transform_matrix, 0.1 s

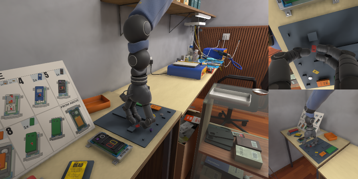R 582 31 794, 0 1 -100, 100 -7 0, 15, tips 0 -20 158, 15 18 160, -15 18 160. Camera 208 387 1150, 69 -62 -37, -67 -74 -2
matrix: 0.066 0.998 0.005 0.582 0.998 -0.066 0.008 0.031 0.008 0.004 -1.000 0.794; gripper: 0.015; thumb: 0.000 -0.020 0.158; index: 0.015 0.018 0.160; middle: -0.015 0.018 0.160

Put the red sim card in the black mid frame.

matrix: 0.066 0.998 0.004 0.583 0.998 -0.066 0.000 0.032 0.000 0.004 -1.000 0.792; index: 0.015 0.019 0.160
